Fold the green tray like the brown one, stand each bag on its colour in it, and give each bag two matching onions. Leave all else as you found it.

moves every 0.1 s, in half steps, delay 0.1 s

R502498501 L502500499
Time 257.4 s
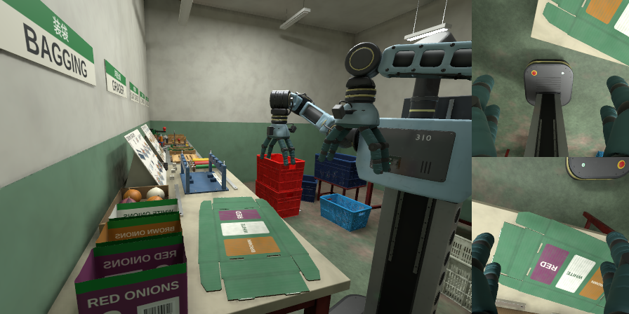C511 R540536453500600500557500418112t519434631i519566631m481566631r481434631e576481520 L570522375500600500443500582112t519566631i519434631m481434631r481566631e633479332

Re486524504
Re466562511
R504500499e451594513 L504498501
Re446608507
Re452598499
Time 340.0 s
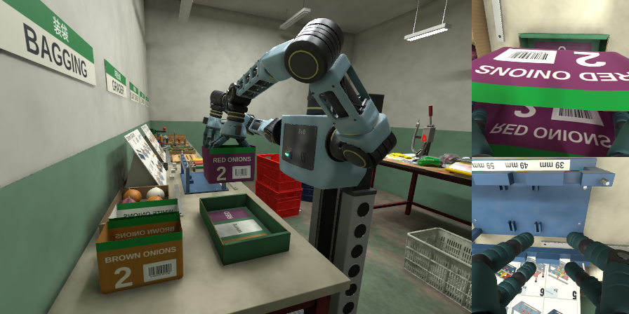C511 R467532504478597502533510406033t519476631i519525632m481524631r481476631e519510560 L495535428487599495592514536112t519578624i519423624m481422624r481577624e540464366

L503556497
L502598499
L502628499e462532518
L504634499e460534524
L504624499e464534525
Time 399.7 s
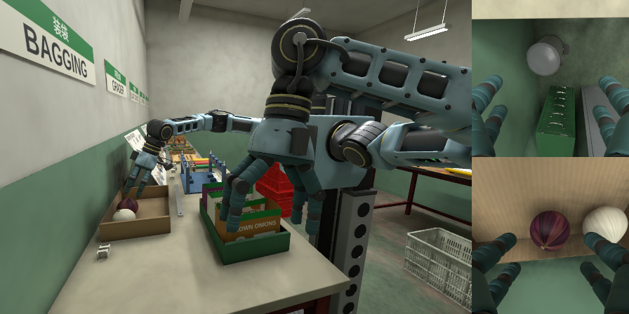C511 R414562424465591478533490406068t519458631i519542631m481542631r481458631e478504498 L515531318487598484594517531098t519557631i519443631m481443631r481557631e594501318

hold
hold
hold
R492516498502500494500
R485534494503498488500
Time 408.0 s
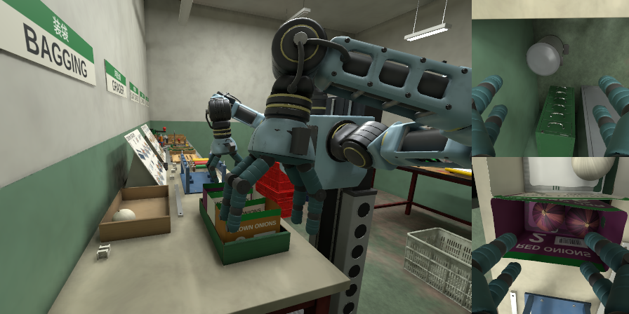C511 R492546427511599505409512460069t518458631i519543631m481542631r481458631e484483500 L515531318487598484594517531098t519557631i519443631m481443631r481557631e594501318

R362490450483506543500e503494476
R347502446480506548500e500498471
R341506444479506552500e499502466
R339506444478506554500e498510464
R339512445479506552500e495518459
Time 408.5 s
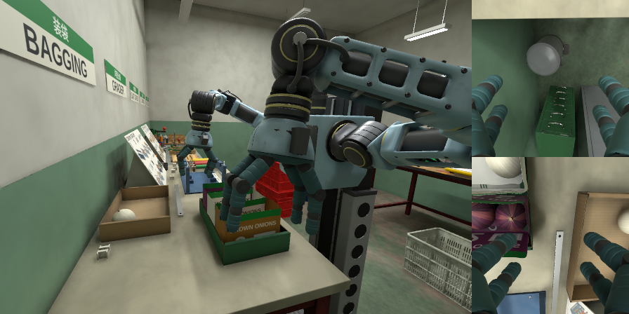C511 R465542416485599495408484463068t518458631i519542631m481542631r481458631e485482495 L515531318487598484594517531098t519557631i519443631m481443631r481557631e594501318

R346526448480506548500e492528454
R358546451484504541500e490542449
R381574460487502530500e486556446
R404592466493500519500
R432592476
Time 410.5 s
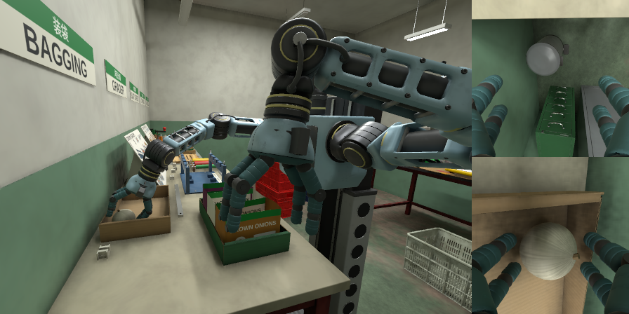C511 R418575400453587484418451471068t518458631i519542631m481542631r481458631e482508474 L515531318487598484594517531098t519557631i519443631m481443631r481557631e594501318

hold
hold
hold
Rt500505500i500495500m500495500r500505500
hold
Rt500505500i500495500m500495500r500505500
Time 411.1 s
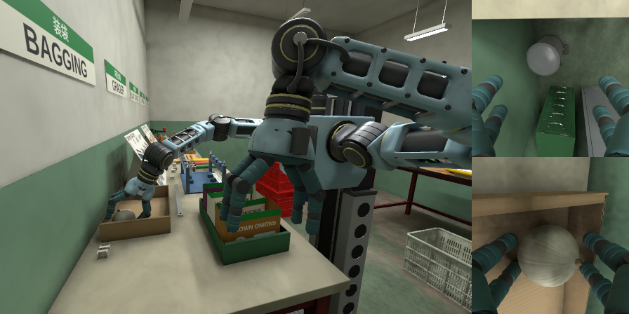C511 R417576400453587484418450471064t518460631i519540631m481540631r481460631e482509473 L515531318487598484594517531098t519557631i519443631m481443631r481557631e594501318

Rt500505500i500495500m500495500r500505500
Rt500505500i500495500m500495500r500505500
Rt500505500i500495500m500495500r500505500
Rt500505500i500495500m500495500r500505500
Rt500499500i500495500m500501500r500500499
Rt500502500m500496500r500504500
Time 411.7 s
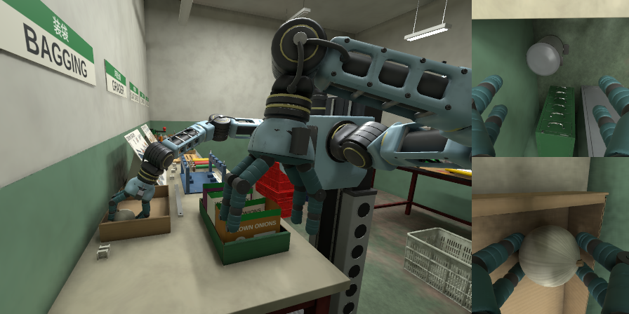C511 R417576400453587484418450471051t518467631i519533631m481534631r481466631e482509473 L515531318487598484594517531098t519557631i519443631m481443631r481557631e594501318

Rt500507499i500490498m500489498r500511498
Rt500512498i500484497m500482497r500518497
Rt500512497i500483496m500482496r500518496
R507488504t500511498
R519470507e499470512
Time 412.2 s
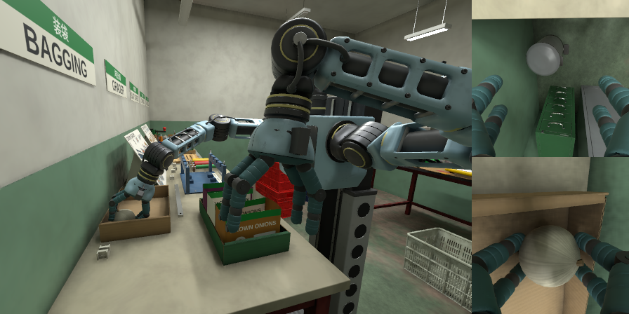C511 R417577400453587484418450471048t519468631i519532631m481533631r481468631e482509473 L515531318487598484594517531098t519557631i519443631m481443631r481557631e594501318

R530436513
R541400518
R548368520
R551346519501500498500e509414540
R566350515502500492500e516418532
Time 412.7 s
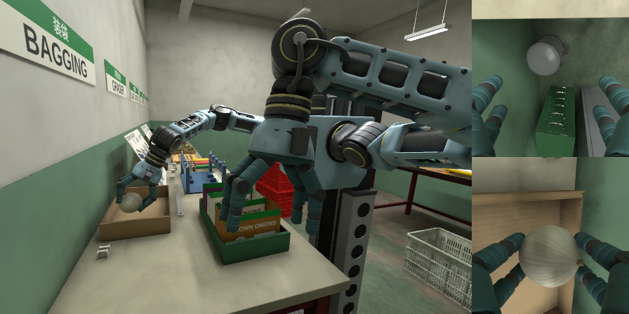C511 R423561402453586483419450471048t519468631i519532631m481533631r481468631e481499479 L515531318487598484594517531098t519557631i519443631m481443631r481557631e594501318

R592374512507500483500e519428520
R624414509512498474500e517446513
R652454506514498465500e513464504
R669482505516498459500e512476495
R676496505517498455500e510484488
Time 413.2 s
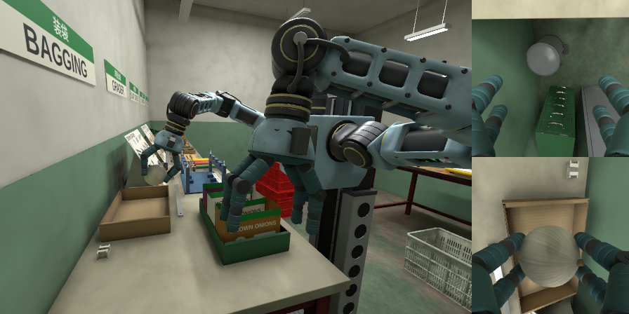C511 R449541404468594489412466468048t519468631i519532631m481533631r481468631e485484484 L515531318487598484594517531098t519557631i519443631m481443631r481557631e594501318

R680500504517498455500e509490482
R680502504517498455500e507496477
R677504505517498455500e506502473
R671504505517498455500e504506470
R652504506515496461500e505508468
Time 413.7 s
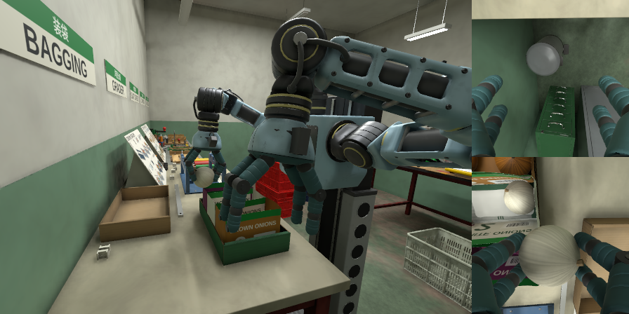C511 R481542404495600498407494465048t519468631i519532631m481533631r481468631e486482482 L515531318487598484594517531098t519557631i519443631m481443631r481557631e594501318

R624502504513498468500
R584500503509498477500
R547498503
hold
hold
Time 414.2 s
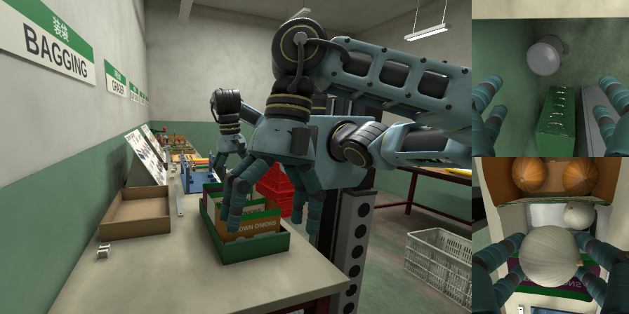C511 R501542404512599505408513464048t519468631i519532631m481533631r481468631e487484478 L515531318487598484594517531098t519557631i519443631m481443631r481557631e594501318

hold
hold
R511518505502500494500
R520538510506500487500
R527568514507500483500
R529588515507500483500
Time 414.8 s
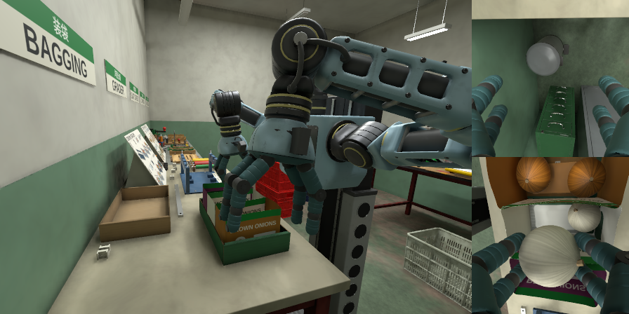C511 R503545404516599506408517464048t519468631i519532631m481533631r481468631e486485477 L515531318487598484594517531098t519557631i519443631m481443631r481557631e594501318

R525598513502500492500e488540492
R522598510496500505500
R516588509491500523500
R510578507487500532500
R507562504487500530500
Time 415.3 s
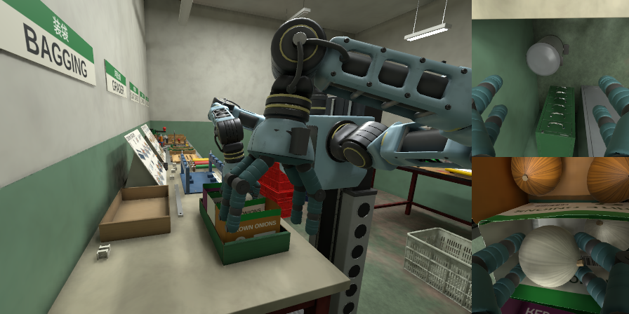C511 R508564406518598508409519464048t519468631i519532631m481533631r481468631e484492476 L515531318487598484594517531098t519557631i519443631m481443631r481557631e594501318

R503550503490500522500t500512498i500482496m500482496r500518496
R501530502
R501516502
hold
hold
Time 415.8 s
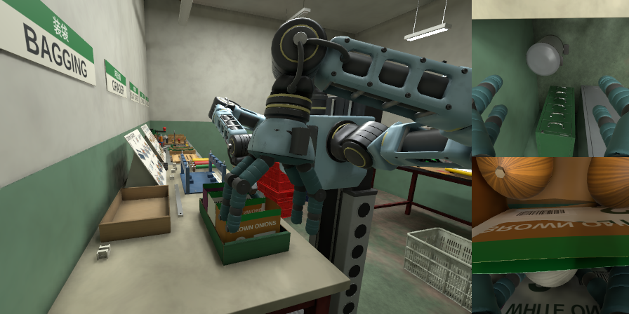C511 R508573406503600502407504463047t519468631i519532631m481533631r481468631e485492474 L515531318487598484594517531098t519557631i519443631m481443631r481557631e594501318

hold
R499496502
R499494502t500507499i500489498m500488498r500511498
R498490501501500498500t500497500i500501500m500499500r500499500
R496484501501500496500t500491500i500509500m500508500r500491500
R494466500503500490500t499490500i500510500m500509500r500490500
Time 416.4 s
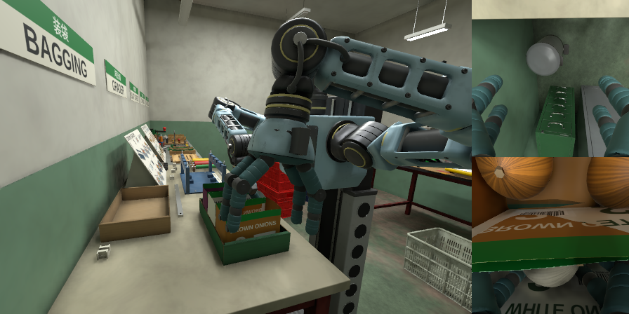C511 R508573406503600502407504464049t519467631i519532631m481533631r481467631e485492474 L515531318487598484594517531098t519557631i519443631m481443631r481557631e594501318

R490444499506500487500t499492500i500511500m500509500r500491500e500492508
R483410495506500485500t500497500i500510500m500504500r500496500e504480509
R479380492505500489500i500508500r500499500e510466509
R481356488502500494500i500501500e517454507
R486344484499500502500i500498500e525444501
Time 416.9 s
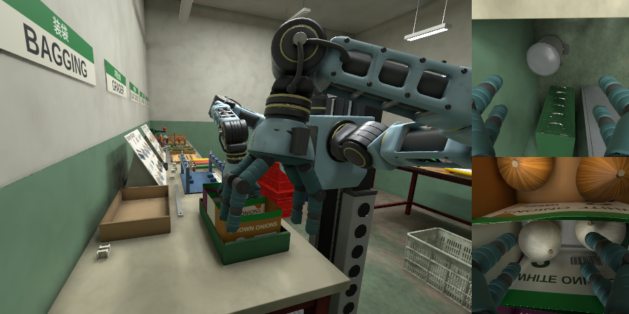C511 R505560405511599505408512464071t519458631i519544631m481542631r481458631e485489476 L515531318487598484594517531098t519557631i519443631m481443631r481557631e594501318

R506344473495500511500i500497500e537434486
R526352462491498523500e551428473
R543360450489500530500e565426462
R551370446486500534500i500499500e573430456
R549390454487500530500
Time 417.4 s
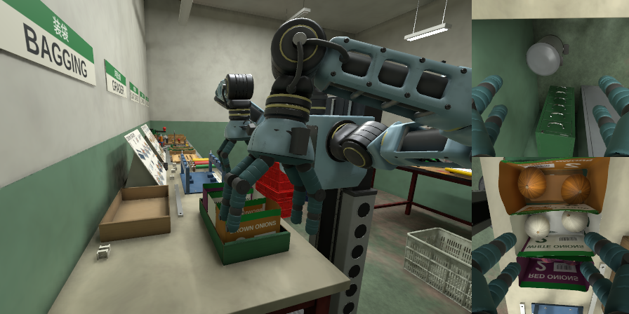C511 R506530399503600501407503463069t519458631i519543631m481542631r481458631e493476474 L515531318487598484594517531098t519557631i519443631m481443631r481557631e594501318

R540414463489500524500
R524446480494500515500
hold
R505490497
hold
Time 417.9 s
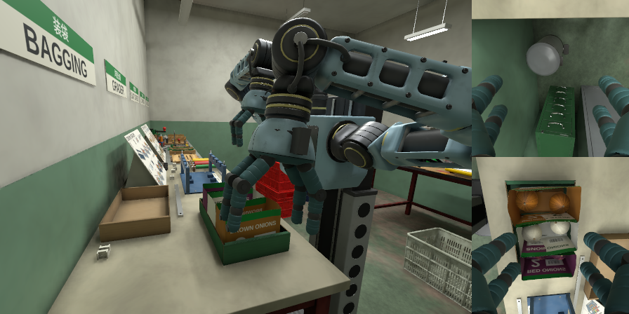C511 R512514391487599495408487464069t519458631i519542631m481542631r481458631e503468469 L515531318487598484594517531098t519557631i519443631m481443631r481557631e594501318

hold
hold
hold
hold
hold
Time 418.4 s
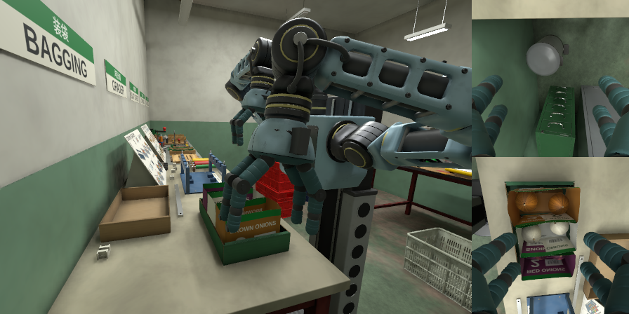C511 R512514391487599495408486464069t519458631i519542631m481542631r481458631e503468468 L515531318487598484594517531098t519557631i519443631m481443631r481557631e594501318

hold
hold
hold
hold
hold
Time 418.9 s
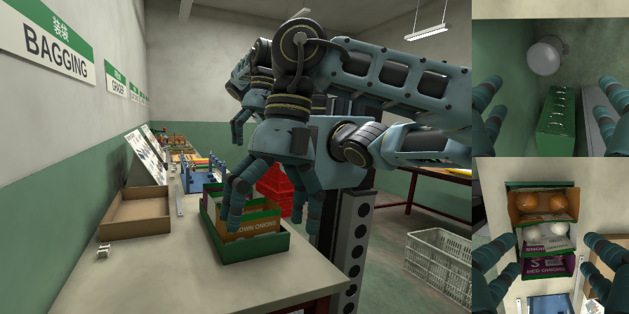C511 R512514391487599495408486464069t519458631i519542631m481542631r481458631e503468468 L515531318487598484594517531098t519557631i519443631m481443631r481557631e594501318

done
